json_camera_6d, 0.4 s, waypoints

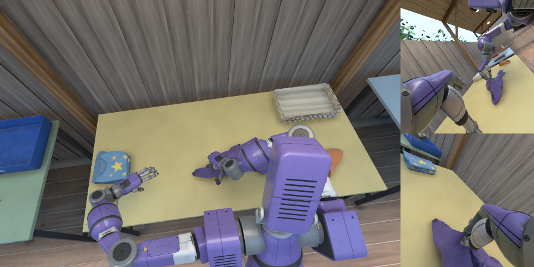R 70 166 1109, 0 43 90, -57 -74 35, 0, tips 15 36 125, 21 50 125, 5 51 126, -12 47 121. L -244 228 1011, 51 8 85, -62 73 30, 96, tips 15 12 123, 21 -106 124, 4 -106 125, -13 -107 122. Base. Camera 1943, -6 -49 -87
{"right": {"position": [0.070, 0.166, 1.109], "rotation": [-0.818, 0.519, -0.247, -0.575, -0.739, 0.351], "gripper": 0.000, "thumb": [0.015, 0.036, 0.125], "index": [0.021, 0.050, 0.125], "middle": [0.005, 0.051, 0.126], "ring": [-0.012, 0.047, 0.121]}, "left": {"position": [-0.244, 0.228, 1.011], "rotation": [0.597, 0.681, -0.423, -0.617, 0.727, 0.300], "gripper": 0.096, "thumb": [0.015, 0.012, 0.123], "index": [0.021, -0.106, 0.124], "middle": [0.004, -0.106, 0.125], "ring": [-0.013, -0.107, 0.122]}, "base": [0.000, 0.000, 0.000]}

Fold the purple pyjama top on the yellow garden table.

{"right": {"position": [0.068, 0.212, 1.107], "rotation": [-0.659, 0.672, -0.338, -0.743, -0.652, 0.154], "gripper": 0.000, "thumb": [0.019, 0.074, 0.106], "index": [0.018, 0.028, 0.114], "middle": [0.005, 0.040, 0.120], "ring": [-0.012, 0.047, 0.121]}, "left": {"position": [-0.244, 0.228, 1.011], "rotation": [0.597, 0.681, -0.423, -0.617, 0.727, 0.300], "gripper": 0.096, "thumb": [0.015, 0.012, 0.123], "index": [0.021, -0.106, 0.124], "middle": [0.004, -0.106, 0.125], "ring": [-0.013, -0.107, 0.122]}, "base": [0.000, 0.000, 0.000]}
